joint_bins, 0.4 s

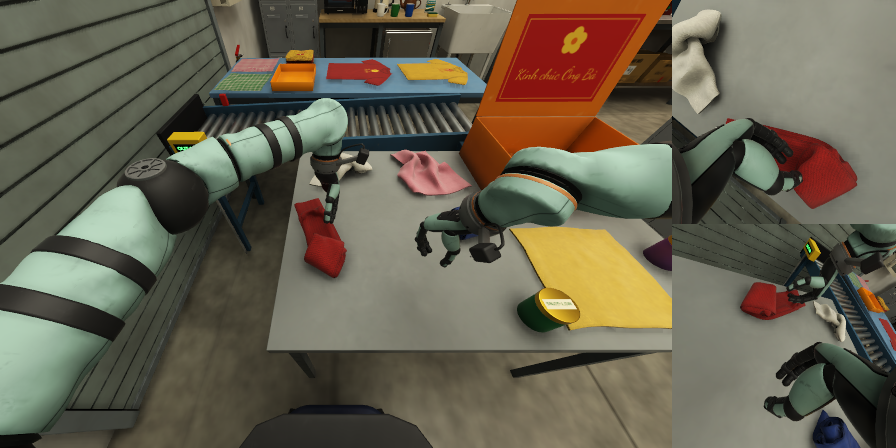R joints 128 82 -115 132 -108 55 -154, 437 -186 110, -22 -14 -97, 79 55 -26, 26, tips 12 20 104, 17 59 105, 3 59 105. L joints 103 22 -76 49 139 -119 79, 559 16 76, -75 12 -66, -65 10 75, 20, tips 12 -23 104, 18 -55 105, 3 -56 105. Torso joints 149. Base. Head 0 36. Camera 213 -1 474, 64 0 -77, 0 -100 0

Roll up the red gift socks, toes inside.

128 128 128 128 128 128 128 82 128 128 128 128 128 128 128 128 128 127 154 132 187 90 162 137 65 128 128 128 128 128 128 128 128 128 128 128 128 128 128 128
